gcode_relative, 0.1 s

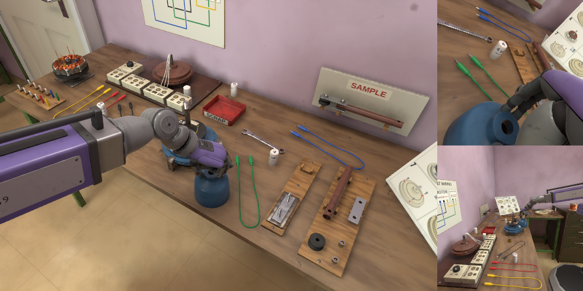R 631 -169 91, 0 0 -100, 71 -70 0, 37, tips 15 19 122, 24 70 123, 6 71 123, -8 28 65, -17 31 56. Camera 220 -477 696, 59 41 -70, 56 -83 -1

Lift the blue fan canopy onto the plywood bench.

G91 G1 X0.7 Y0.9 Z9.3 A0.0 B0.0 C-0.5 S51.4
M100 (thumb) 0.0 -1.9 0.0
M100 (index) -0.4 3.7 0.0
M100 (middle) 0.0 3.2 0.0
M100 (ring) -0.3 0.5 3.0
M100 (little) -0.8 -0.2 3.1
